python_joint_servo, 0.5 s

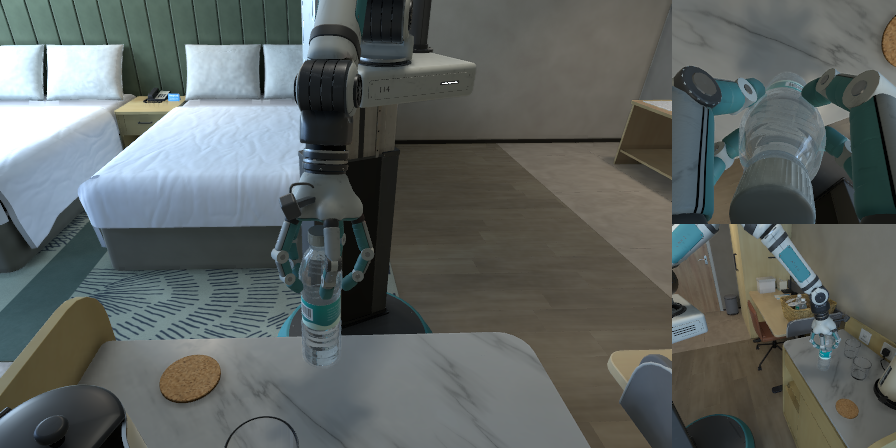R joints 37 44 94 3 25 151, 596 -387 1007, 23 -16 -96, -95 17 -25, 57, tips 0 -36 147, 33 -10 146, 22 29 146, -22 31 146, -34 -10 146. Torso joints 839. Camera 1043 -572 1362, -79 37 -48, 42 91 0
arm.servo_j([0.651, 0.768, 1.646, 0.054, 0.432, 2.640])
arm.gripper.move(0.057)
arm.move_thumb(0.000, -0.036, 0.147)
arm.move_index(0.033, -0.010, 0.146)
arm.move_middle(0.022, 0.029, 0.146)
arm.move_ring(-0.022, 0.031, 0.146)
arm.move_little(-0.034, -0.010, 0.146)
torso.move(0.839)

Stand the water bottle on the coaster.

arm.servo_j([0.827, 0.863, 1.479, 0.043, 0.507, 2.647])
arm.gripper.move(0.042)
arm.move_thumb(0.000, -0.025, 0.142)
arm.move_index(0.018, -0.006, 0.140)
arm.move_middle(0.012, 0.017, 0.141)
arm.move_ring(-0.013, 0.017, 0.141)
arm.move_little(-0.020, -0.007, 0.141)
